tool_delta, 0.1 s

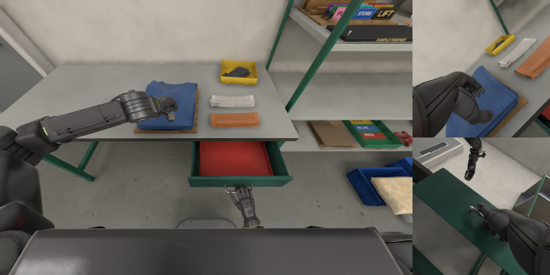R 143 675 164, -21 51 83, -13 -86 50, 0, tips 54 80 67, 19 68 88, 4 70 93, -11 66 89, -27 58 77. L -133 400 398, 12 98 19, -14 20 -97, 38, tips 13 -14 104, 18 -64 105, 3 -65 105, -11 -65 102, -23 -67 92. Base. Head 0 54. Camera 684, 0 82 58, 100 0 0

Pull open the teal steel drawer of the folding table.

R503494490498499501501t499501500i500500500m500500500r500499501l501496499 L500500499500500500501t500500500m500500500r500500500l500500500 B500500500
